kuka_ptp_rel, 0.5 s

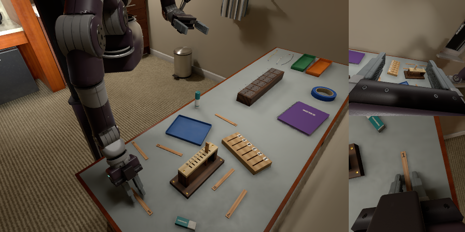R joints 97 43 72 65 -41 -30 0, 94 -546 28, 29 -40 -87, -82 -57 -1, 25. L joints -11 -5 72 102 -59 -78 -160, 371 -61 381, 37 -92 -12, -91 -38 18, 94. Torso joints 835. Base. Camera 184 -911 643, 8 77 -64, 99 -12 -2

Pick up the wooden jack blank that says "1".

R: PTP_REL {A1 -0.16, A2 2.12, A3 -0.48, A4 -1.64, A5 0.16, A6 -0.01, A7 0.00}
